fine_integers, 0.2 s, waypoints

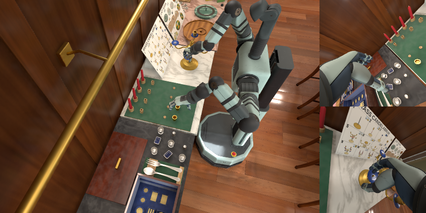R 435 -134 232, 0 -1 -100, 62 -79 1, 42, tips 12 12 105, 20 67 106, 5 67 105, -8 34 55. L 424 370 355, 0 0 -100, -100 -1 0, 81, tips 13 10 103, 18 -89 104, 3 -89 105, -11 -90 102. Base. Camera 388 1034 1344, 12 -55 -83, -98 -19 -2
43513,-13362,23220,29623,10222,-110,4206,1227,1217,10451,2023,6692,10556,536,6673,10539,-823,3390,5506,42355,36978,35472,-22256,22135,15,8060,1263,1031,10331,1774,-8900,10427,337,-8949,10526,-1055,-9013,10209,0,0,0

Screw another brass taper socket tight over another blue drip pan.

44015,-7294,20765,27526,15126,-89,4195,1220,1247,10448,2024,6673,10555,489,6677,10537,-821,3394,5501,42373,36981,35432,-22261,22139,20,8060,1259,1029,10332,1776,-8900,10427,337,-8949,10526,-1057,-9013,10209,0,4,4
